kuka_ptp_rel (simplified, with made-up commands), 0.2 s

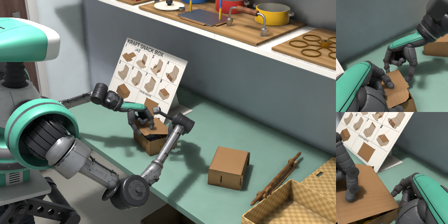R joints 46 28 -31 87 70 -62 -4, 585 -59 66, -10 43 -90, 80 57 18, 36, tips 15 12 124, 15 82 126, 6 43 74, -10 41 66, -21 39 60. L joints 41 28 -47 123 19 -72 60, 495 -21 104, 15 -39 -91, -97 11 -21, 22, tips 15 -21 124, 15 -73 125, 7 -43 74, -10 -40 66, -21 -39 59. Torso joints 219. Base. Camera -252 -1244 984, 50 71 -49, 82 -57 0

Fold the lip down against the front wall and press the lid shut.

R: GRIP(35.4)
L: PTP_REL {A1 0.27, A2 -0.29, A3 0.16, A4 -0.18, A5 0.78, A6 -0.63, A7 0.02}
